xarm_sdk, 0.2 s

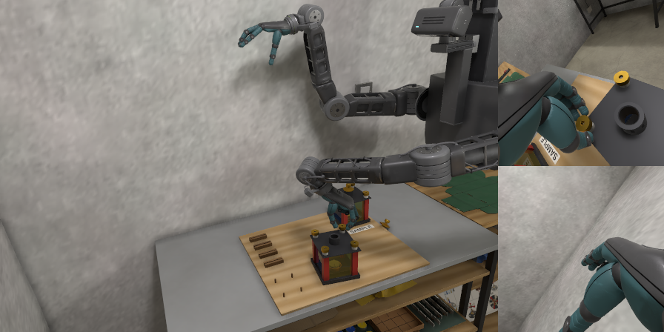R 666 -286 709, 59 -6 -80, 80 -7 59, 96, tips 15 -12 123, 21 106 124, 4 106 125, -13 107 122. L 517 -6 147, 1 -1 -100, 86 -52 1, 25, tips 15 -27 124, 24 -67 125, 7 -68 125, -10 -43 56. Base. Camera 1069 879 830, -25 -88 -39, -94 31 -10
right.set_servo_cartesian([666.0, -286.3, 709.2, 143.6, 0.3, 85.1])
right.set_gripper_position(850)
right.move_thumb(14.9, -12.0, 123.1)
right.move_index(21.1, 105.7, 124.2)
right.move_middle(3.9, 106.3, 125.3)
right.move_ring(-12.5, 106.7, 121.6)
left.set_servo_cartesian([516.9, -6.1, 146.5, 179.4, 0.4, 58.9])
left.set_gripper_position(225)
left.move_thumb(15.4, -27.5, 123.9)
left.move_index(24.3, -67.4, 125.0)
left.move_middle(6.6, -68.3, 124.8)
left.move_ring(-10.0, -42.7, 55.9)
base.move(0.0, 0.0, 0.0)

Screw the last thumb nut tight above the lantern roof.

right.set_servo_cartesian([666.1, -286.1, 709.2, 143.6, 0.3, 85.1])
left.set_servo_cartesian([517.0, -4.4, 146.5, 179.4, 0.4, 83.2])
left.set_gripper_position(288)
left.move_thumb(15.4, -23.2, 123.9)
left.move_index(24.3, -70.1, 125.0)
left.move_middle(6.6, -70.5, 124.9)
left.move_ring(-9.9, -40.0, 63.2)
base.move(0.1, 0.0, 0.0)
